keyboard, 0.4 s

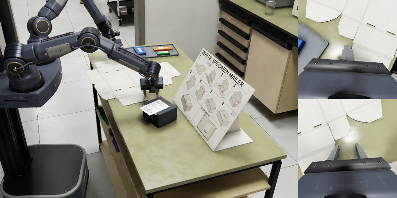R 7 903 1503, -2 84 54, 100 -3 9, 52. L -188 904 1892, 38 84 -38, -75 4 -66, 0. Base. Camera 1740, 0 53 85, 100 0 0

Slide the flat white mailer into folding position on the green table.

R> a46 s22 e3 L> a26 s13 e3
